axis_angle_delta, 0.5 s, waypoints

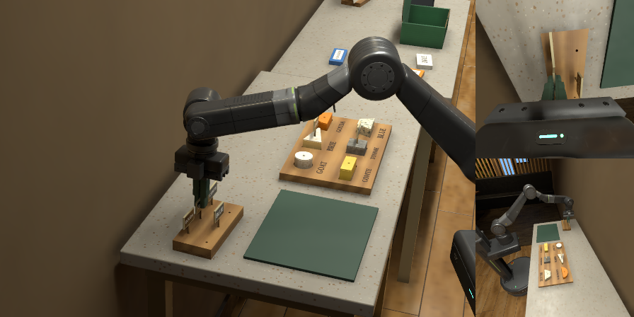R 752 -108 69, 1 3 -100, -92 38 0, 3. Base. Camera 717 1394 991, -3 -88 -48, -100 1 3

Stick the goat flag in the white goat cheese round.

position: -1.1 -1.2 7.9; rotation: -0.26 -0.97 0.05 0.2; gripper: 0.0
base: 0.0 0.0 0.0
